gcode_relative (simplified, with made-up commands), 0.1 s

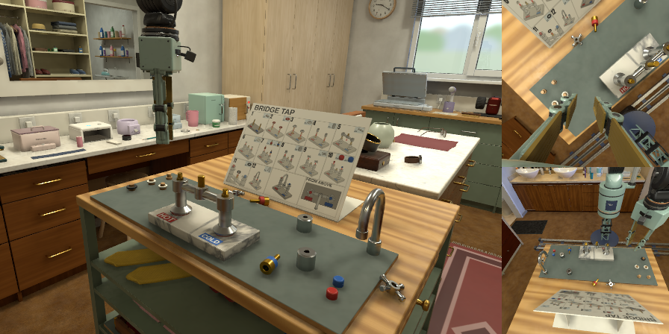R 867 48 1068, -1 -1 -100, -77 -64 2, 42. Camera 323 -681 1257, 75 59 -30, 63 -78 4

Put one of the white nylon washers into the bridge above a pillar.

G91 G1 X5.8 Y19.6 Z-12.7 A0.1 B0.1 C4.8 S42.1
